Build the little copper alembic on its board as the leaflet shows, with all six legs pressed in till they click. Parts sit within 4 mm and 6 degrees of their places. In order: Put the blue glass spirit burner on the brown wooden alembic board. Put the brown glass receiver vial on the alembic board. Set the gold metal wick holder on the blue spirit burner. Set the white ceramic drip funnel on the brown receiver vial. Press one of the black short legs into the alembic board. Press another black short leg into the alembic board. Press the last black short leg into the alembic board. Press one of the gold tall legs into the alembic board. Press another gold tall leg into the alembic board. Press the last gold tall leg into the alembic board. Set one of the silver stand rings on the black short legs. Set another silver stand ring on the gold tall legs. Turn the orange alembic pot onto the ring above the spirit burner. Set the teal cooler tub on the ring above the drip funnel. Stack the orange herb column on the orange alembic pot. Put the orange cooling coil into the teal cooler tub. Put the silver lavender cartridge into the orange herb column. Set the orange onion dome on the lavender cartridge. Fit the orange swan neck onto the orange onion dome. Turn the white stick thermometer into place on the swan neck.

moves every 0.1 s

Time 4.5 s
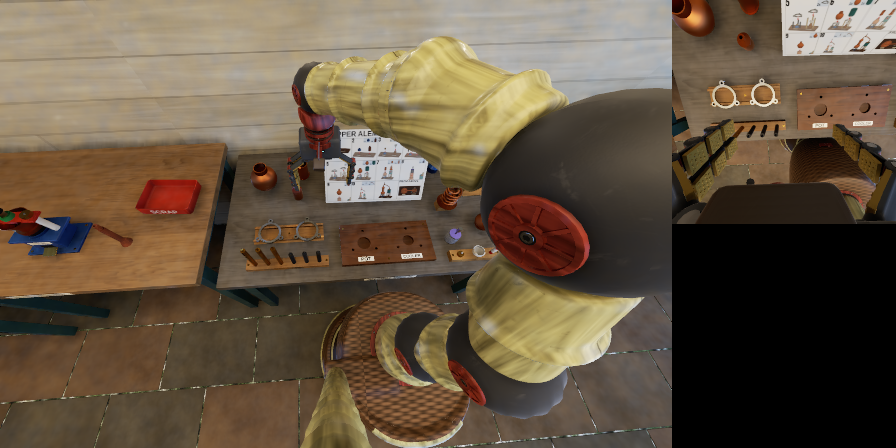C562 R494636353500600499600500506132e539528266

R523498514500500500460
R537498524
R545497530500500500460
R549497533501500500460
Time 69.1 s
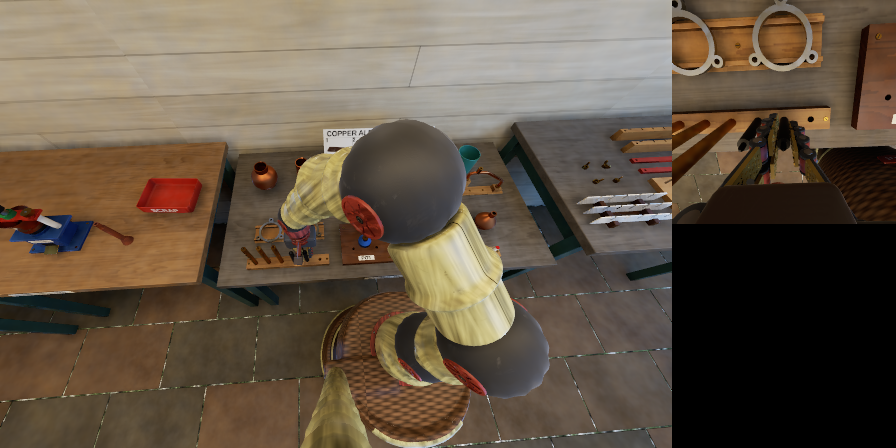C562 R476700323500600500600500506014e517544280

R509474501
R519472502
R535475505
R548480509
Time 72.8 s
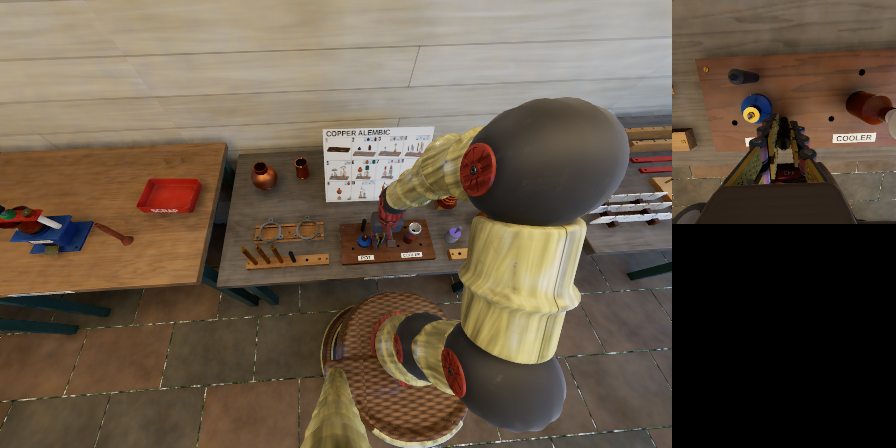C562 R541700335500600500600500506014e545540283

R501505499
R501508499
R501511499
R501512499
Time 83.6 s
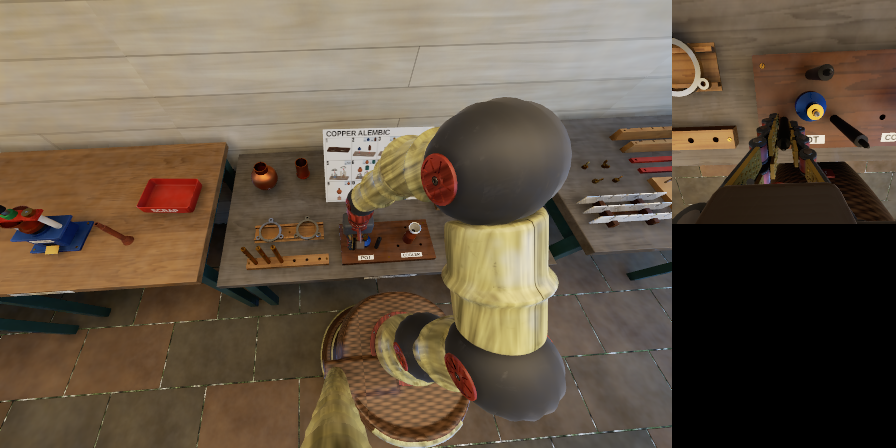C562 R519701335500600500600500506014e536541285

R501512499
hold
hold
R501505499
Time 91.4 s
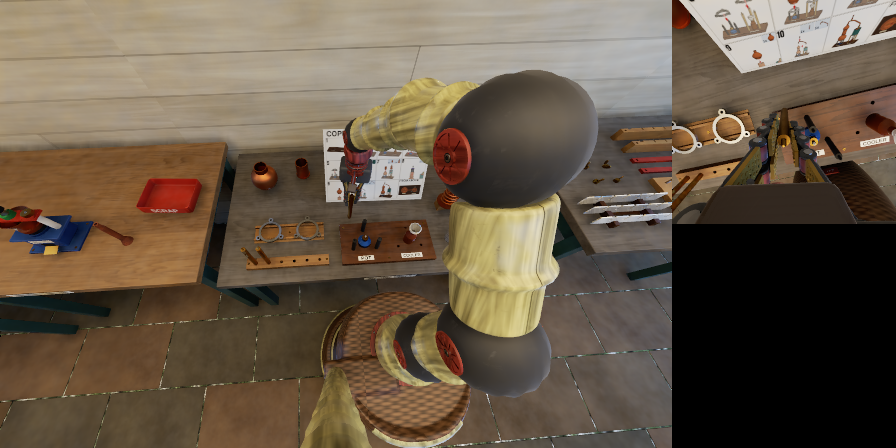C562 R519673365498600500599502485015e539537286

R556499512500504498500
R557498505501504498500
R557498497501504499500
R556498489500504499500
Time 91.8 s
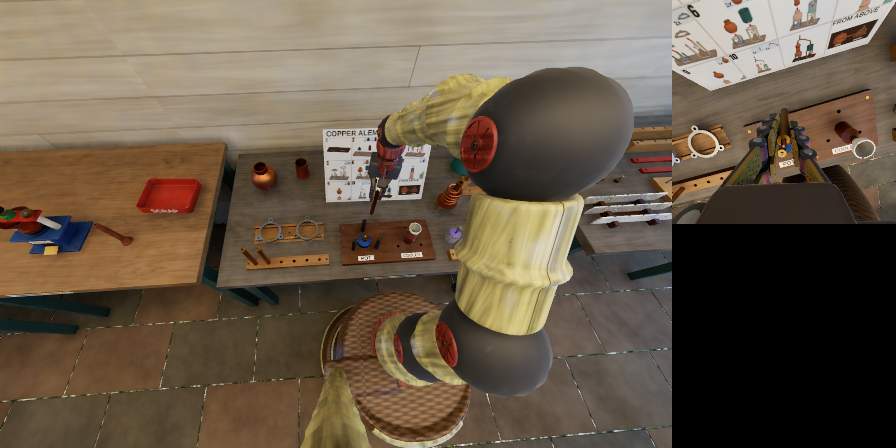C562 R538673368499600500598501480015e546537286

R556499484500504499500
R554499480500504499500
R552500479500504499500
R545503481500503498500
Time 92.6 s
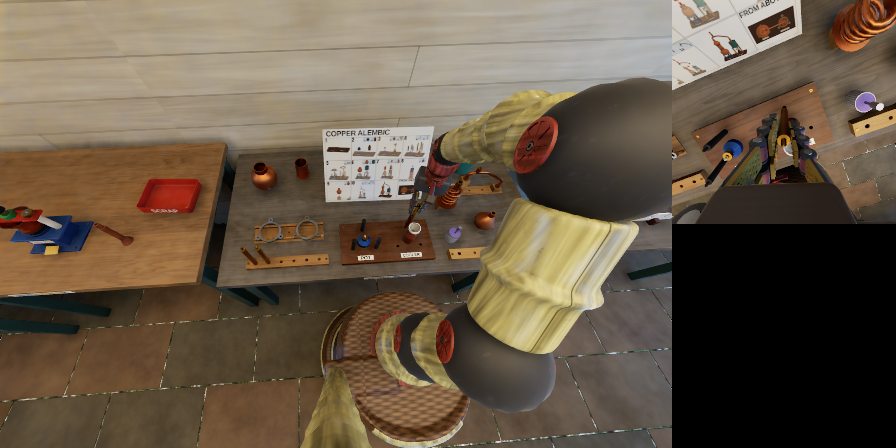C562 R573677357499600500596501471015e555536282

hold
hold
hold
R500499499
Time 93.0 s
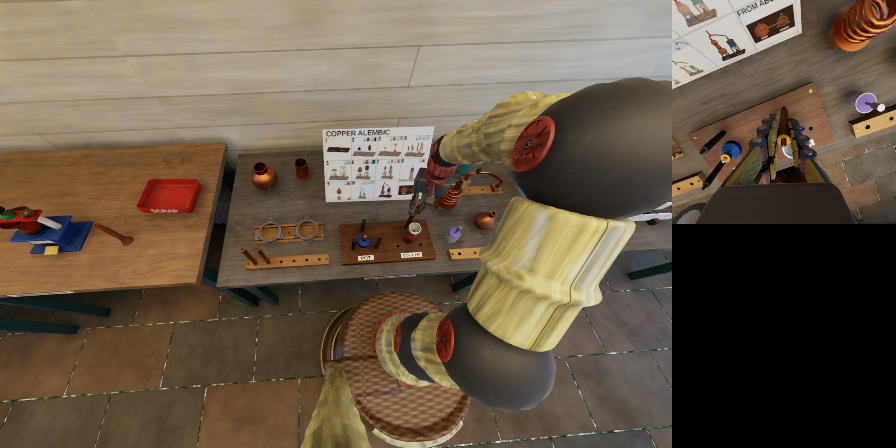C562 R573678356500600500596500471015e555537282

hold
hold
R499499500
hold
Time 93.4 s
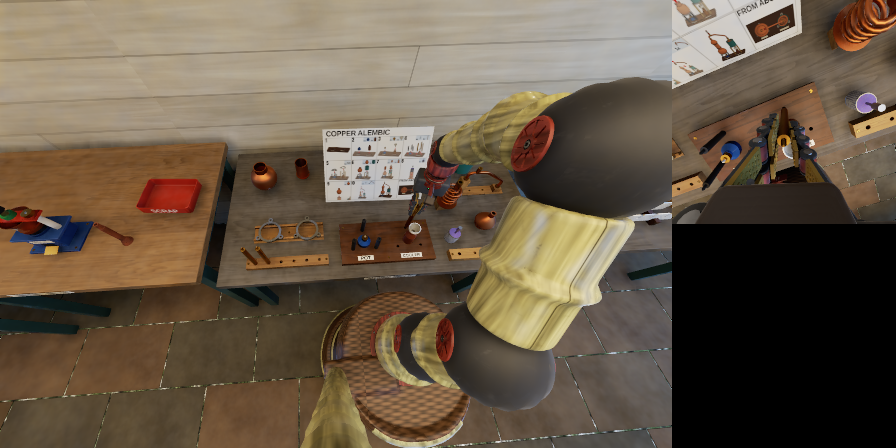C562 R573678356500600500596500471015e555537283

R500499499
hold
hold
R500499499
R500502499
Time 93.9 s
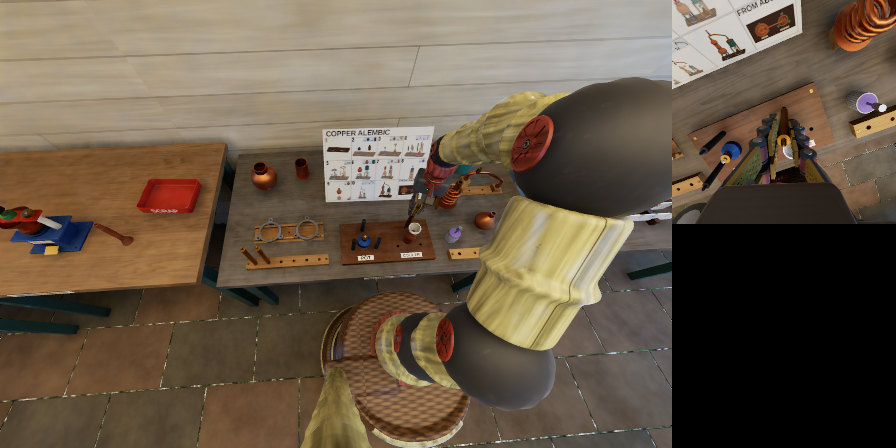C562 R573679356500600500596500471015e555537283

R500504499
R500503499
R500502499
R500502499
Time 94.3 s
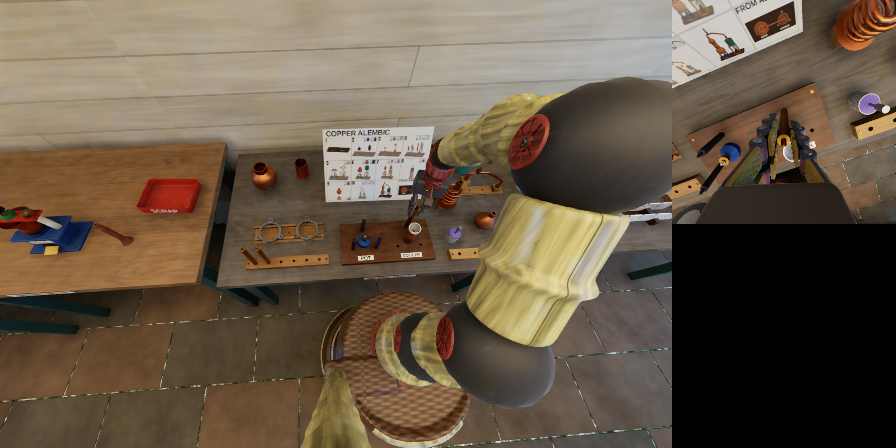C562 R573681356500600500596500471015e556537284

R500503499
R500503499
R500503499
R500503499
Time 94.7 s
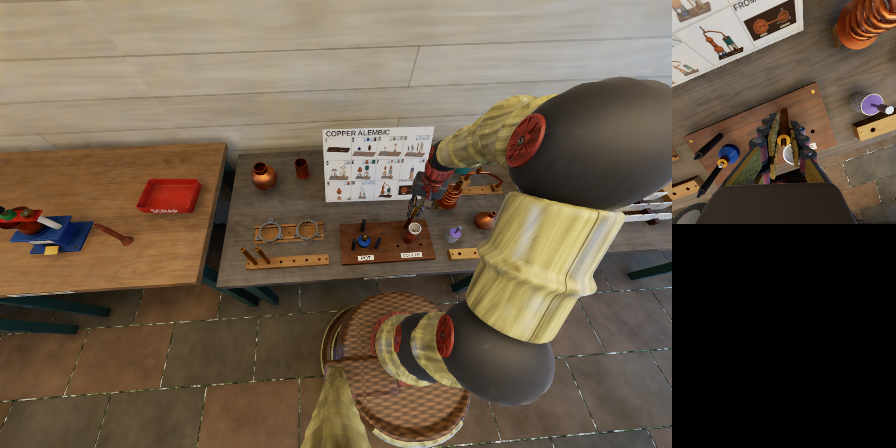C562 R573683356500600500596500471015e556538285

R500502499
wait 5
R500498499
hold
hold
R500501499
R500504499
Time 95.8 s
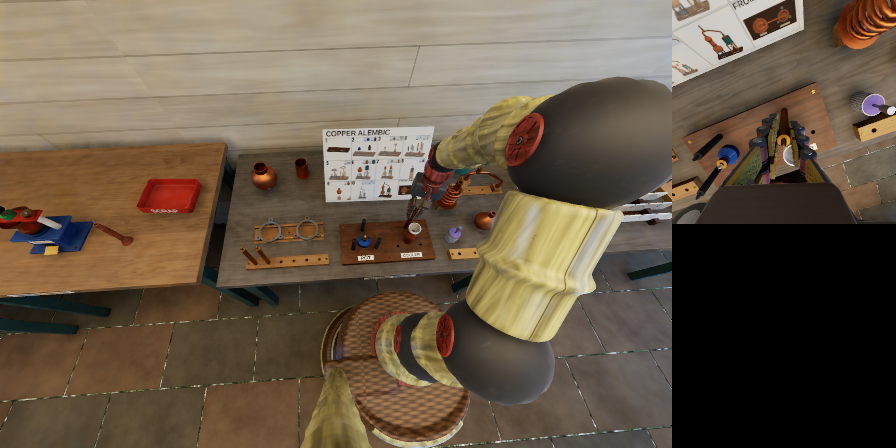C562 R572683356500600500596500471015e556538286

R500507499
R500509499
R500511499
R500513498
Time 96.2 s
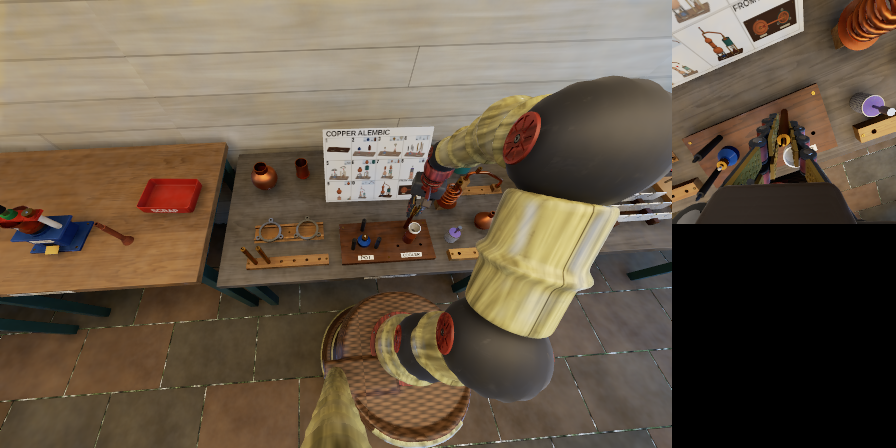C562 R573684358500600500596500471015e556539288

R500513497
R500511499
R500506499
R500501498
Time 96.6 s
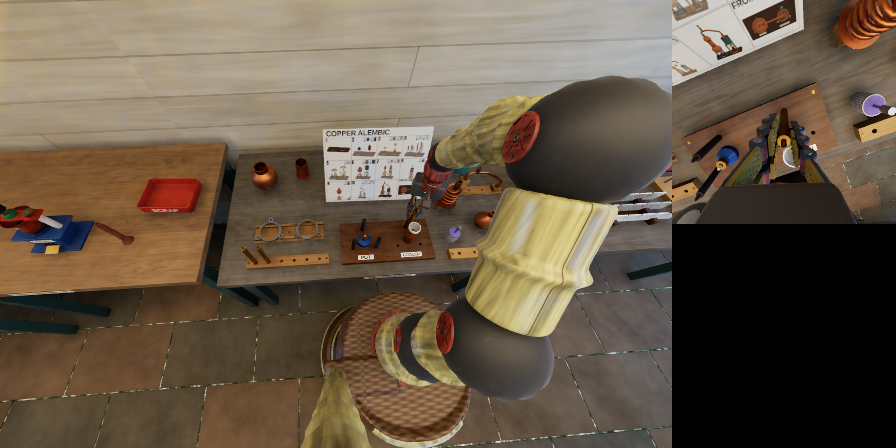C562 R573684358500600500596500471015e557539288

R500500498
hold
hold
R500498498
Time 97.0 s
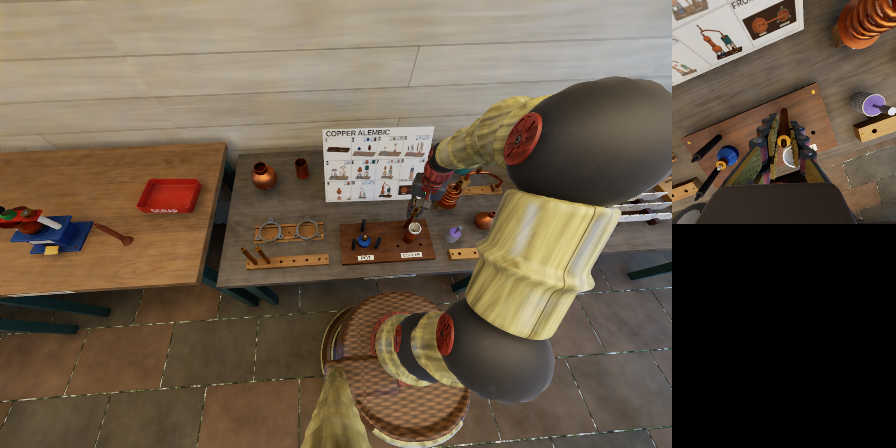C562 R573684357500600500596500471015e556539286

hold
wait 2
R500498499500500500512
hold
hold
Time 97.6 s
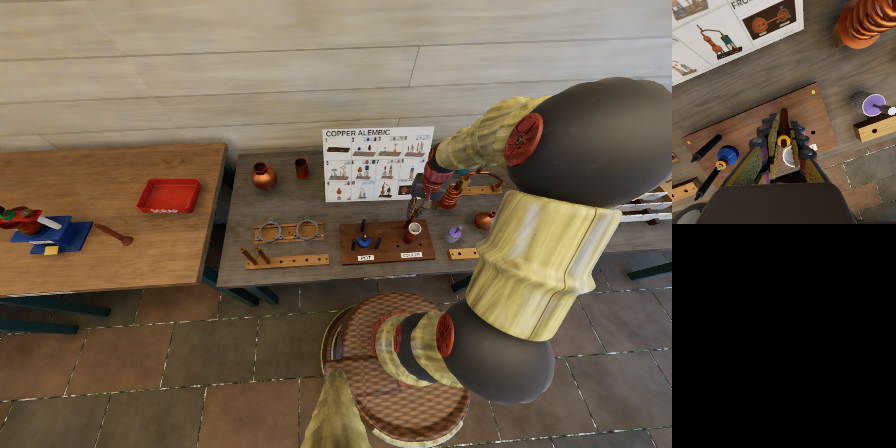C562 R573684356500600500596500471015e556539286

hold
hold
hold
hold
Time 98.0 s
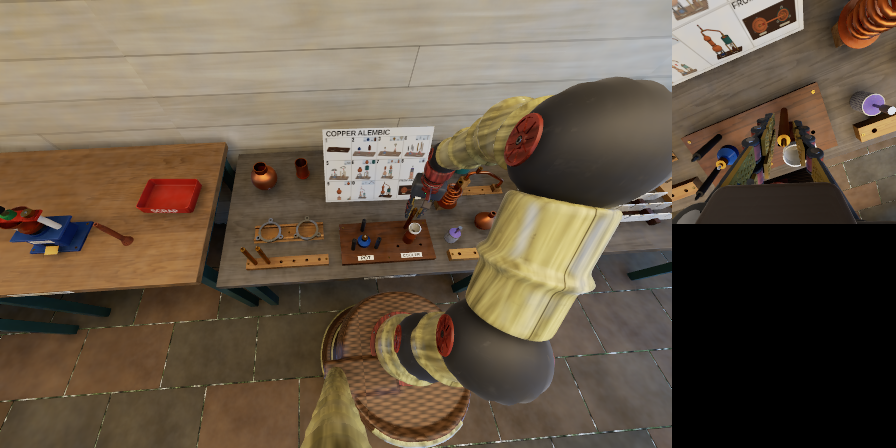C562 R573684356500600500596500471027e556539286

hold
R500496499
R500488499
R500476499
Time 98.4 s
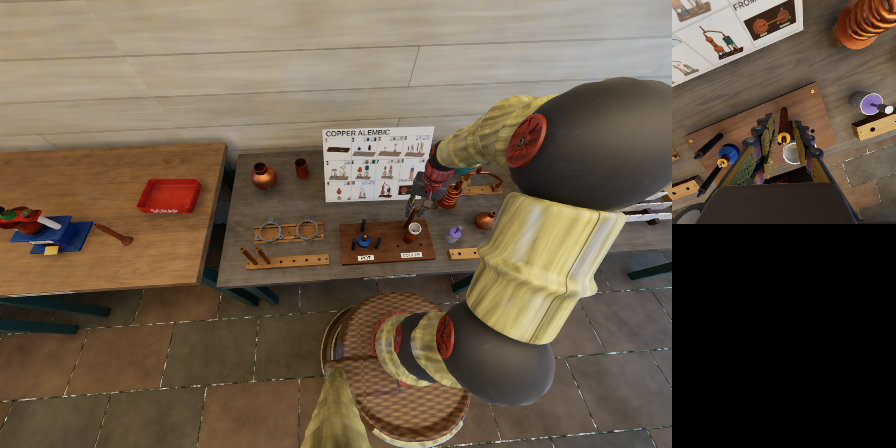C562 R573681356500600500596500471027e556538285

R500463499
R495458498
R483463495
R468475490
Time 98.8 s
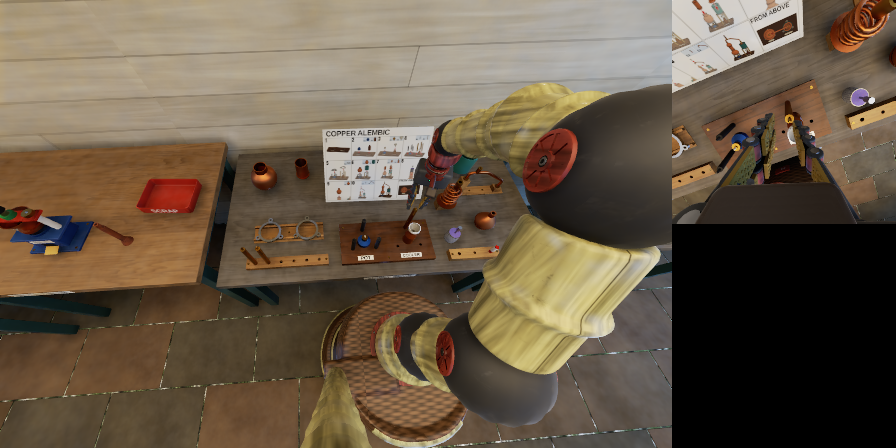C562 R568666355500600500596500471027e553533275

R454486487
R446493484
R443496483
R443497483
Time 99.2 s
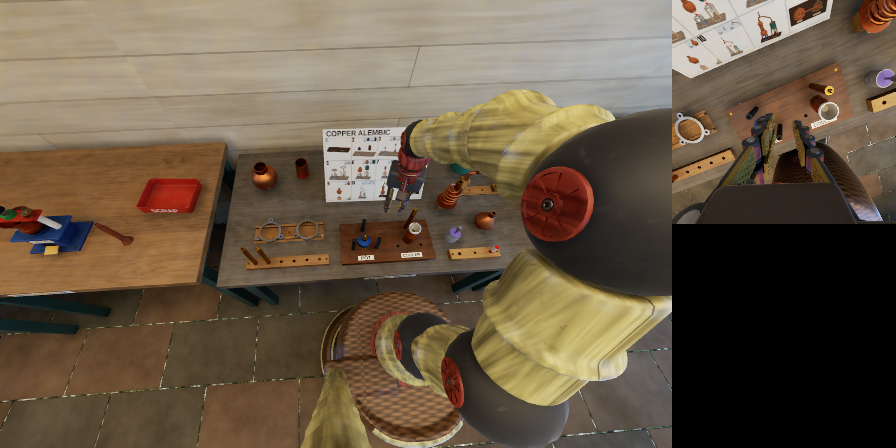C562 R547664350501600500596499471027e548531267

R443498483
R444498483
R444498483
R444497483
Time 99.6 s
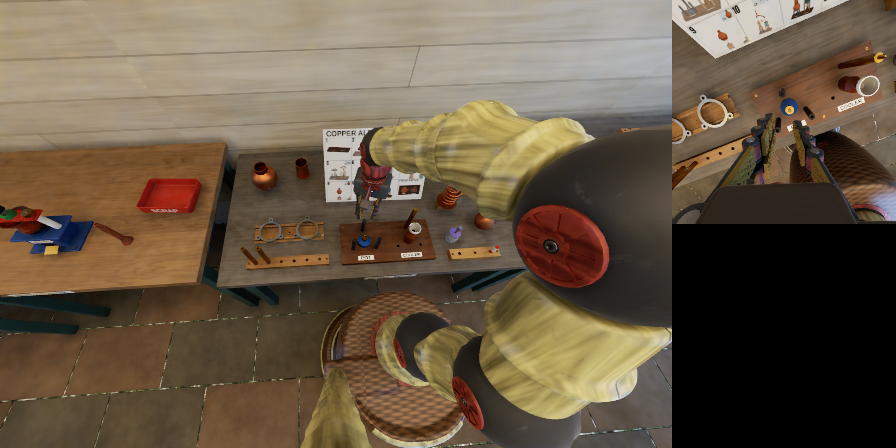C562 R524663344501600500596499471027e545531263

R444497483
R444497484
R444498484
R443498484
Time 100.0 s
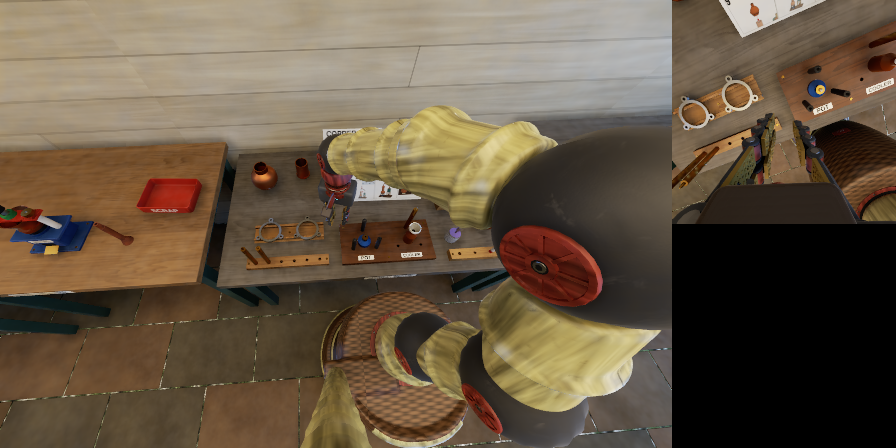C562 R504662339501600500596499471027e541531263

R443497483
R443497483
R444497483
R444497483
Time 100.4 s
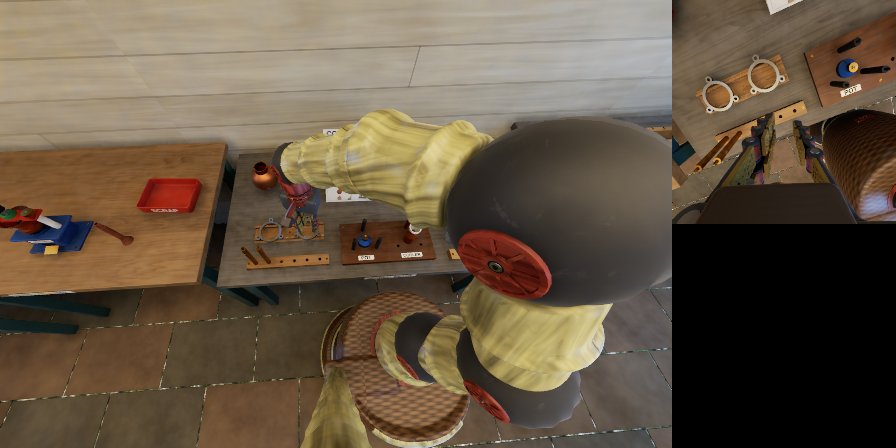C562 R478661331502600500596499471027e534532266

R444497484
R444497484
R444498484
R445499484
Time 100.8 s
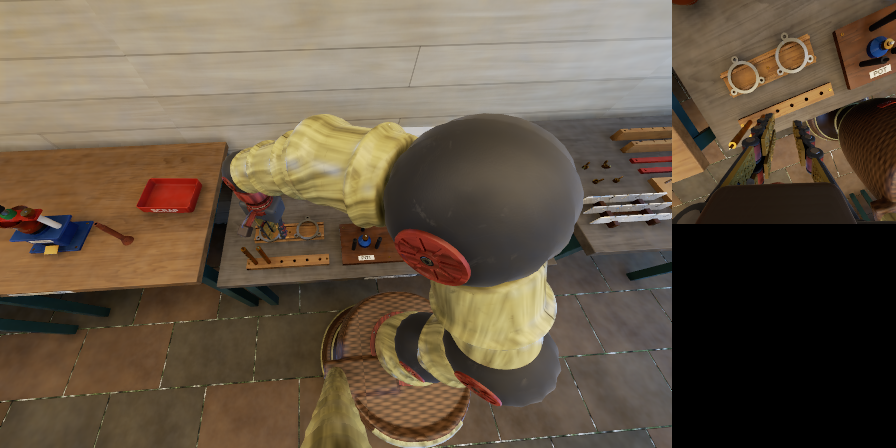C562 R458661326501600500596499471027e524534269

R448503485
R457508487500500502500
R472513491
R487513495
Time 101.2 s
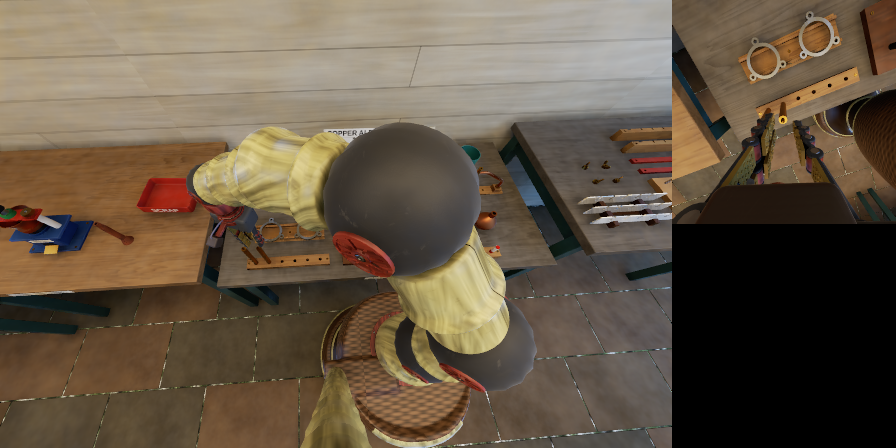C562 R440665321501600500596499471027e514537272

R496507499
hold
hold
hold
R501499499
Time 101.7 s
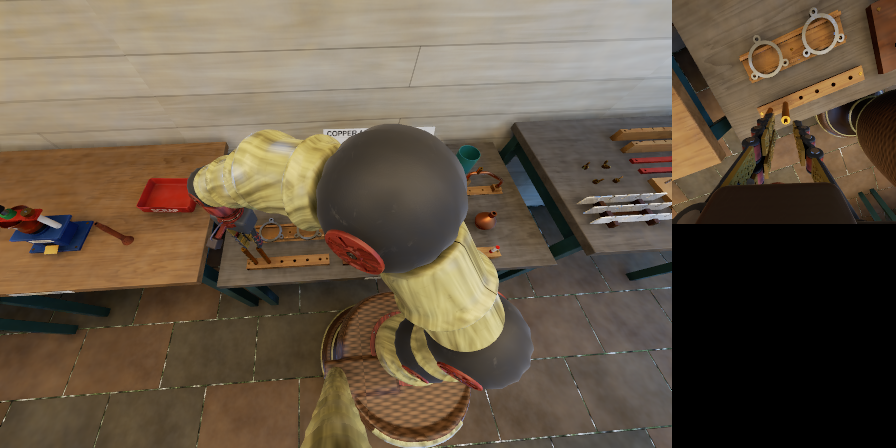C562 R439666321500600500596500471027e513538273

hold
R502499499
hold
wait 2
R503510499
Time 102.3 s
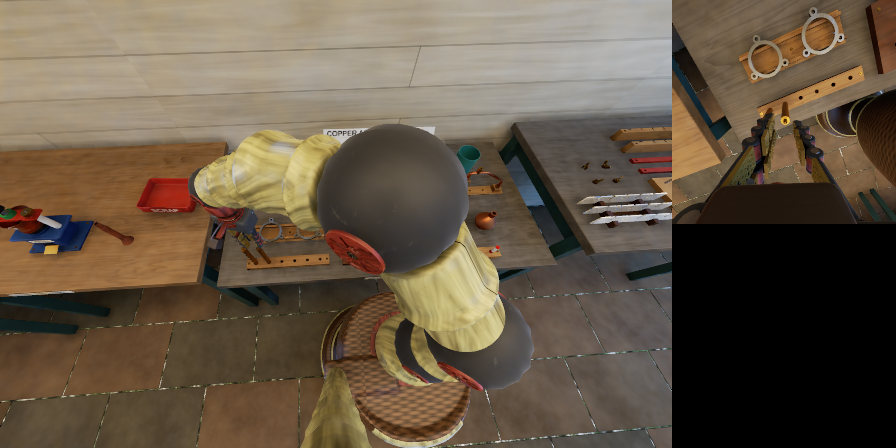C562 R440666321500600500596500471027e513538273

R504522500
R503533500
R501533500
R501528499
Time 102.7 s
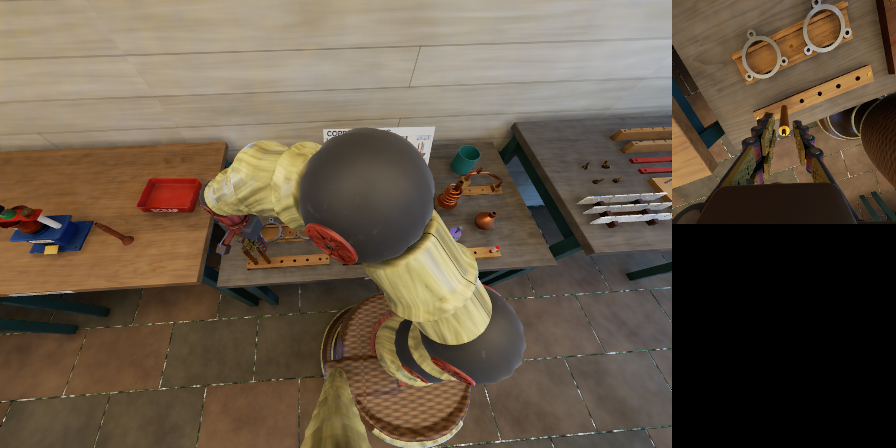C562 R440678321500600500596500471027e508542276

R501518499
R501507499
hold
hold
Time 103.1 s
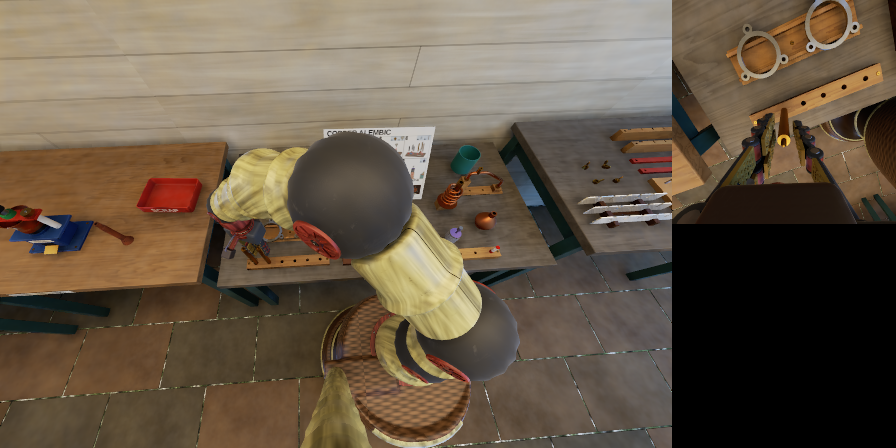C562 R440683321500600500596500471027e506544277

R501499499500500500474
R501499499
hold
hold
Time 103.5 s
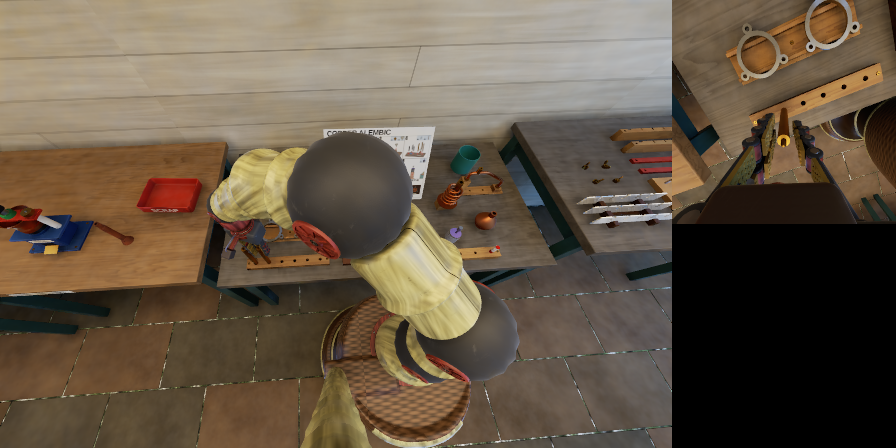C562 R440684321500600500596500471024e506544277

hold
hold
hold
hold
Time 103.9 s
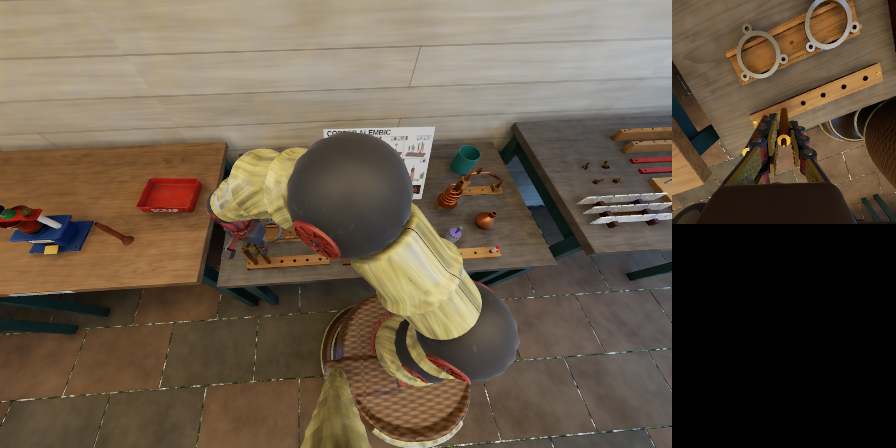C562 R440683321500600500596500471015e506544277

R501497499
R501490499
R502481499
R508473500
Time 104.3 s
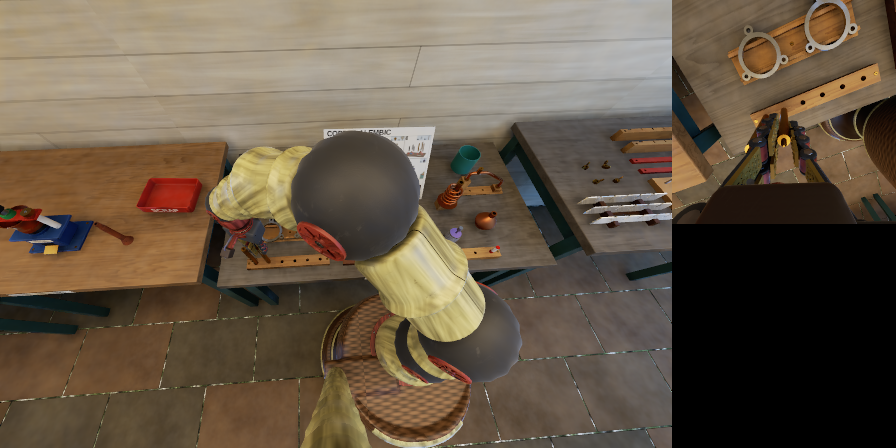C562 R441682321500600500596500471014e507542276

R518470501
R533471504
R548475505500501500500
R555479506500502500500
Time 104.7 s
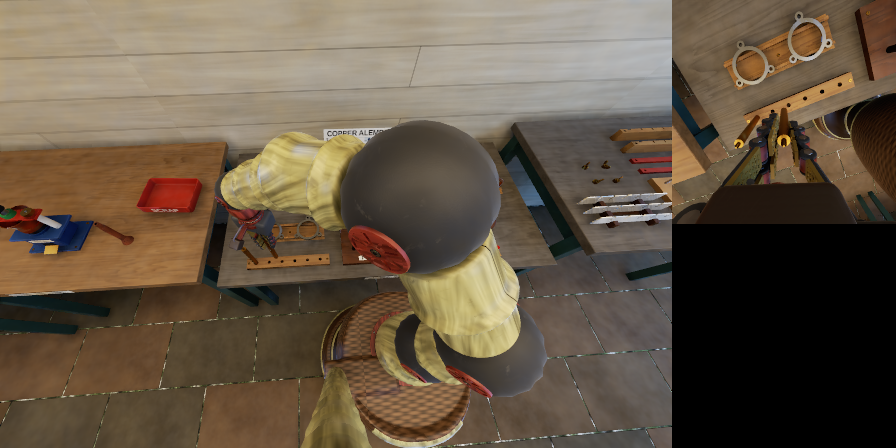C562 R452670323499600500596501471014e520536271

R557481507500502499500
R557482507
R557483507500501498500
R558483506500502499500
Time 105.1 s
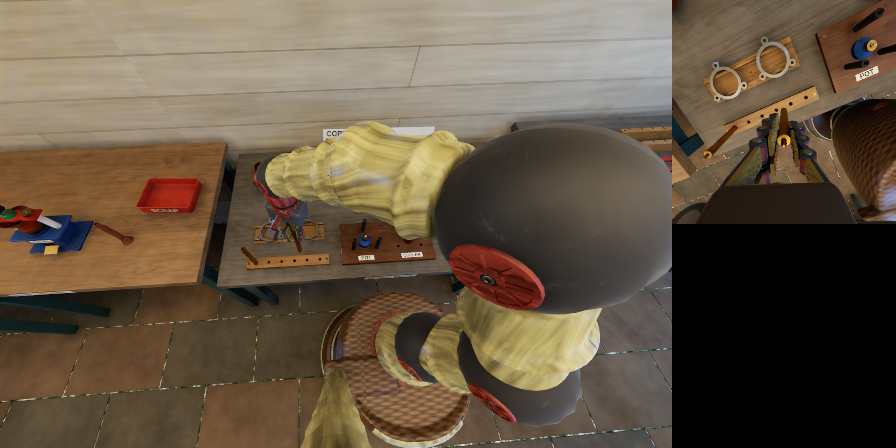C562 R472664325499600500595501469014e534532264

R558483506500502499500
R558482507
R558482507500502498500
R558482507
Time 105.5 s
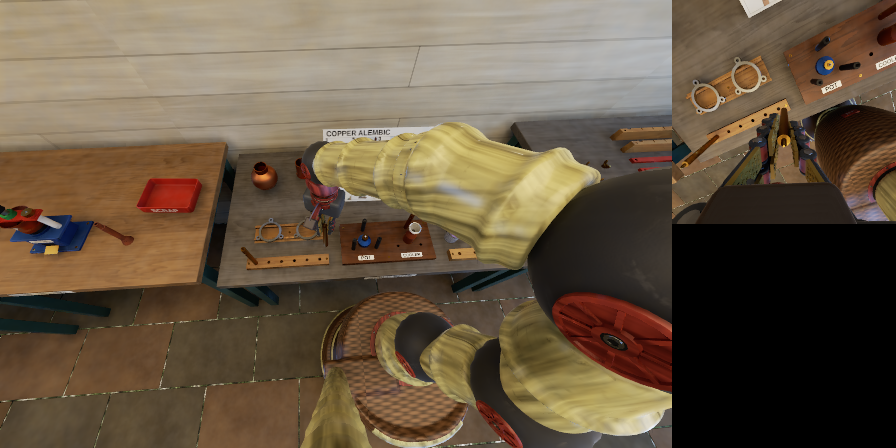C562 R497656328498600500594502467014e545529254

R558483506501502498500
R558483507501502498500
R558482506500502498500
R558482507500502499500
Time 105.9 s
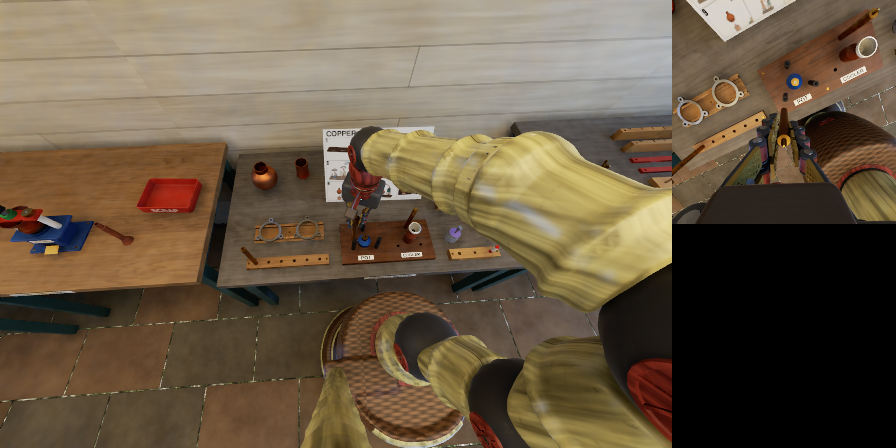C562 R517651330499600500593501464014e549529244

R559482507
R559482507500502498500
R558482507
R558483507500502498500
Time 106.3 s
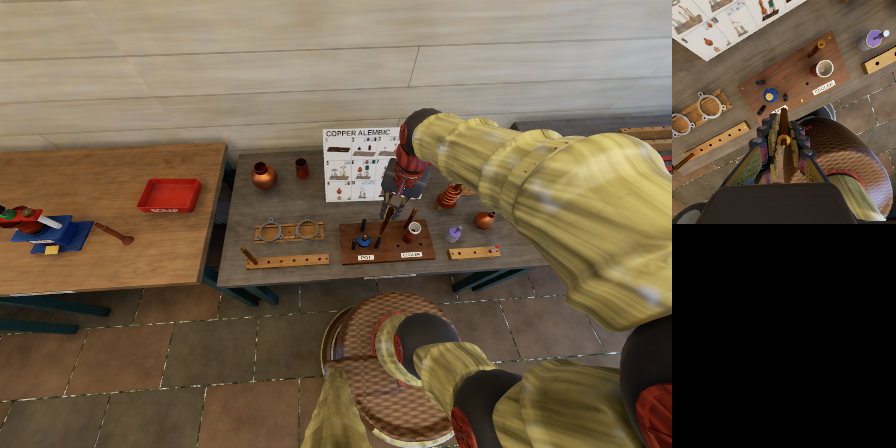C562 R540644333498600500592502462014e548528239

R559484507
R560488507500502498500
R560494507500502498500
R557506507500502498500
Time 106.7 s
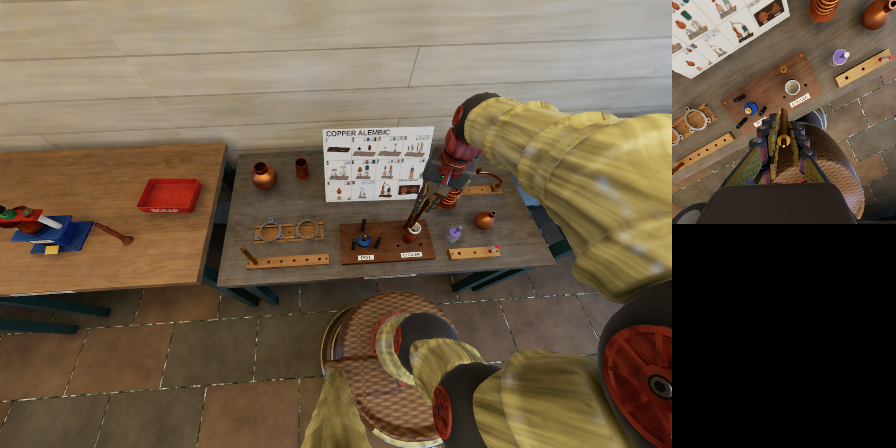C562 R566639336498600500591502459014e546528243

R552519506
R542535505500501498500
R530547503500502499500
R517554501
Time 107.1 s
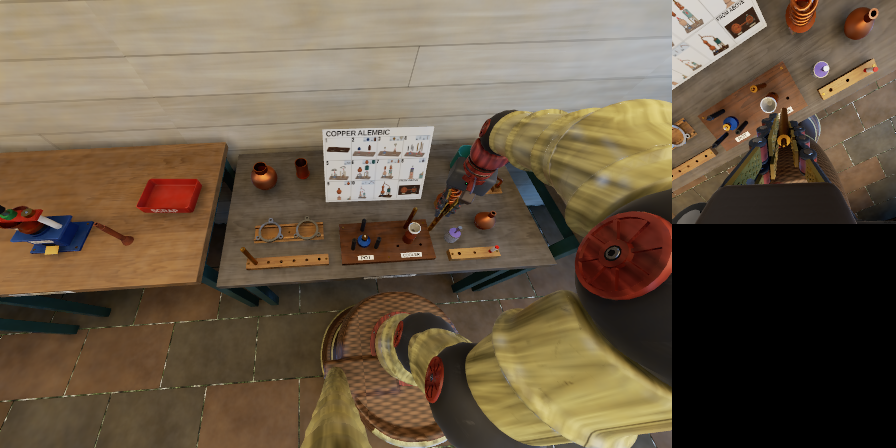C562 R583652338499600500590501457014e550529255

R509555500
R503551499501501499500
R501543499
R500531500
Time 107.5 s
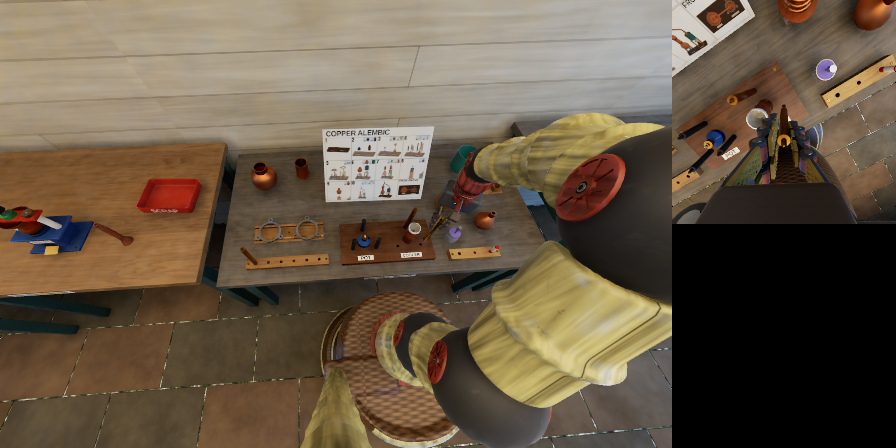C562 R585670338499600500590501456014e555533267

R500520500
R499509499
R500502499
hold
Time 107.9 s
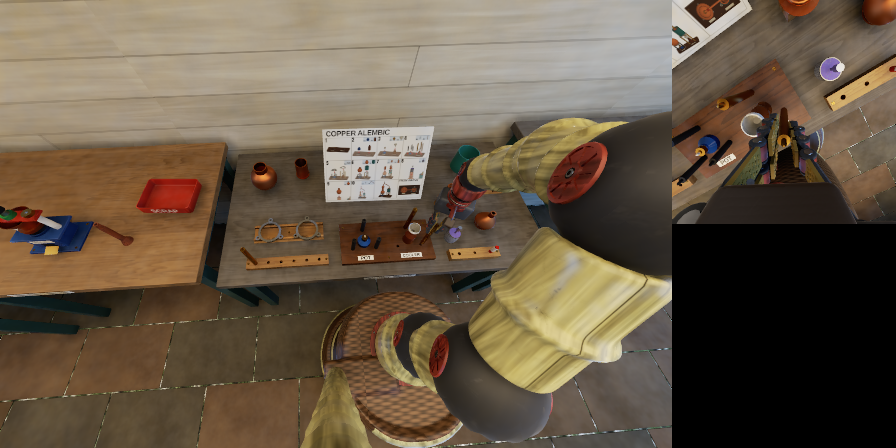C562 R585678338499600500590501456014e557534270

hold
hold
hold
R499498499
hold
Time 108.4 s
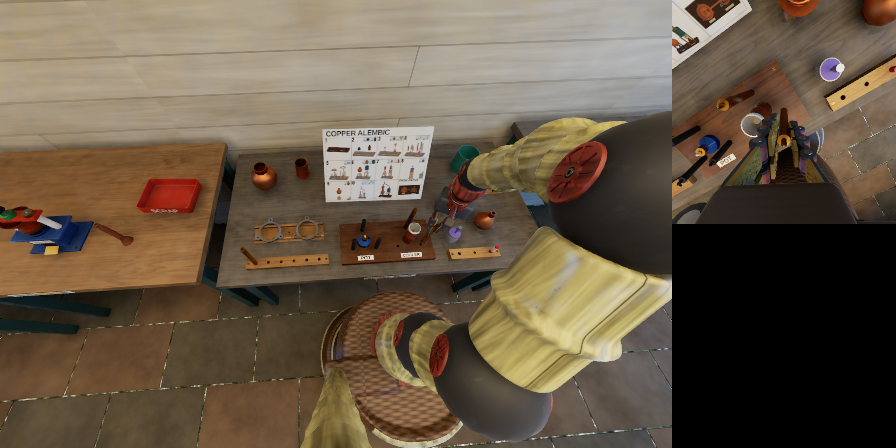C562 R585678338499600500590501456014e557534270

R499498499
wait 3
R500499499
R499501498
R499502498
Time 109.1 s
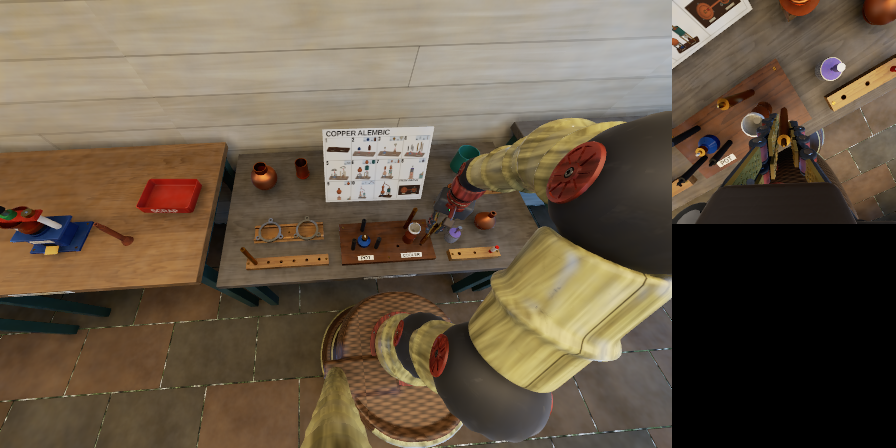C562 R585679338499600500590501456014e557534271

R500503498
R500502499
R500502499
R500502499
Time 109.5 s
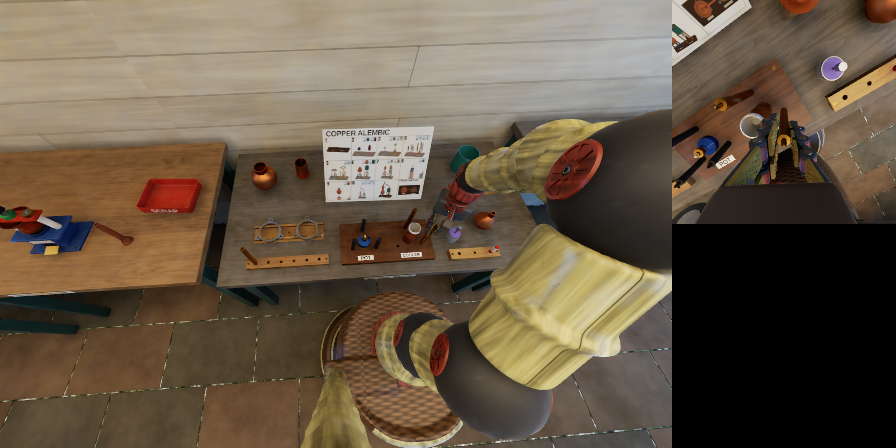C562 R585680338499600500590501456014e557535271

R500502499
R500502499
R500503499
R500504499
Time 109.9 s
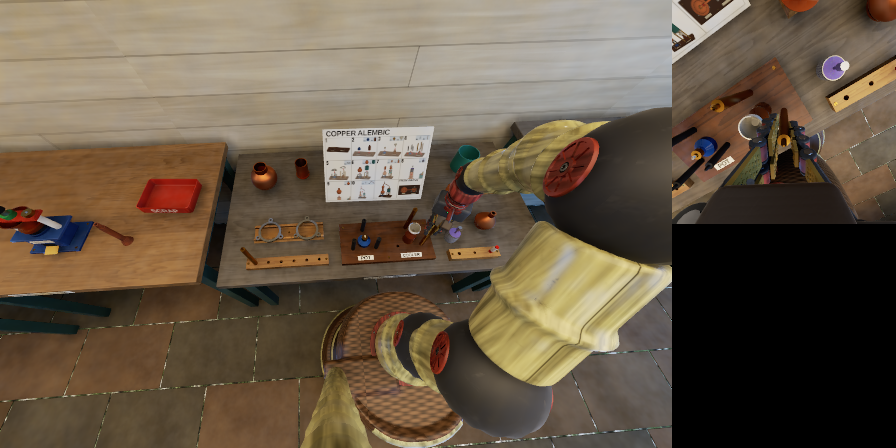C562 R585682338499600500590501456014e557535273

R500503499
R500502499
hold
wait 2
R500501499
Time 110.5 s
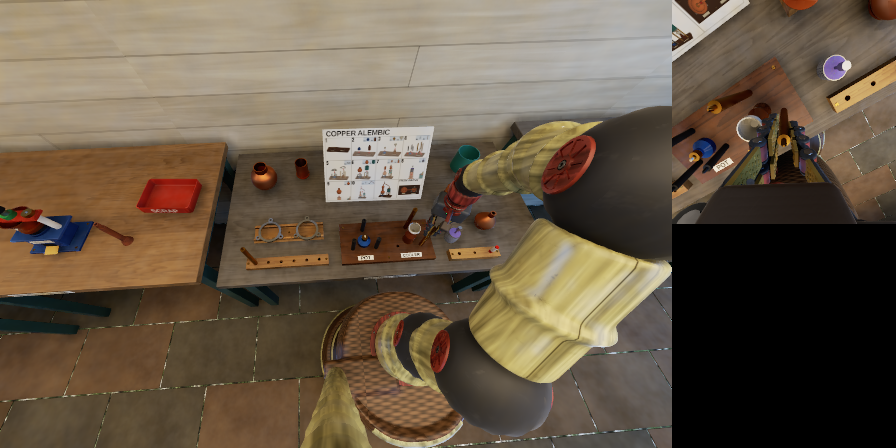C562 R585683338499600500590501456014e558536274

R500504499
R500507499
R500509499
R499512499
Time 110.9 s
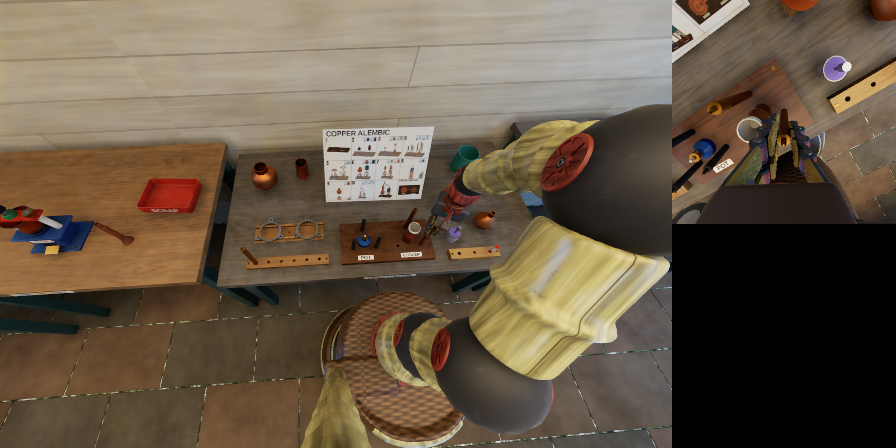C562 R585684339500600501590501456014e559536275

R499513498
R500512499
R500511499
R500506499
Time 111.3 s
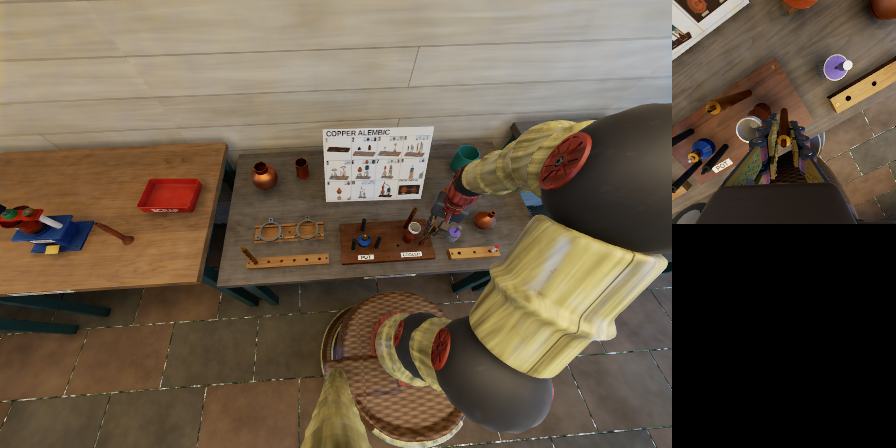C562 R585684339500600500590501456015e559536276

R500501499
R500500499
hold
hold
R500498499
